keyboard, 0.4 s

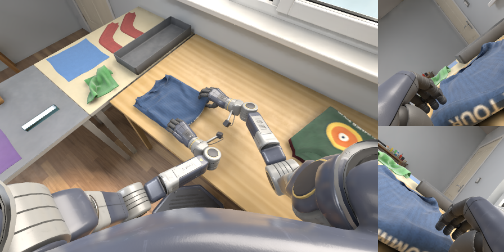R 77 662 497, -51 77 40, -61 -64 47, 40, tips 15 20 124, 21 75 125, 4 76 125, -12 75 121, -28 77 110. L -54 663 340, -43 76 48, 51 65 -56, 39, tips 15 -20 124, 21 -75 125, 4 -75 125, -13 -75 121, -28 -78 110. Base. Head -5 62. Camera 694, 0 88 47, 100 0 0

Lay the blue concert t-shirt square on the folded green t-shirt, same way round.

R> f3 x11 thumb 0 -1 0 index 0 -2 0 middle 0 -3 0 ring 0 -3 -1 little 0 -3 0 L> f2 x9 thumb 0 -8 -1 index 0 3 0 middle 0 3 0 ring 0 8 0 little 0 7 0
